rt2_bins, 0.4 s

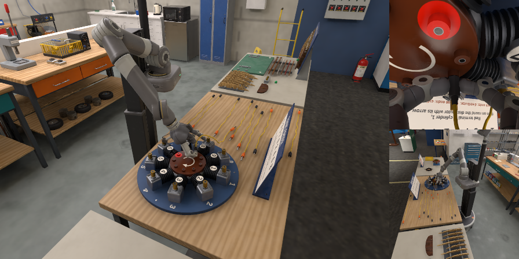R 368 -427 927, 56 8 -83, -9 100 4, 10, tips 0 -17 158, 30 94 176, 0 16 161, -30 94 177. Base. Camera 525 -1292 1644, -16 82 -56, 98 18 0

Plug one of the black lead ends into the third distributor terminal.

0 128 128 128 128 128 128 212 128 121 128 128 141 121 128 136 127 128 142 121 128 128 128
